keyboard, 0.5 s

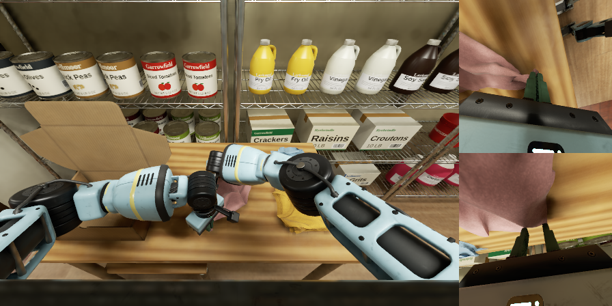R -29 602 520, 4 82 58, -100 3 3, 29. L -67 569 248, 0 100 1, -59 1 -81, 2. Base. Head 0 44. Camera 1439, 0 69 72, 100 0 0

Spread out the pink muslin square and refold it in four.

R> a1 f10 L> z3
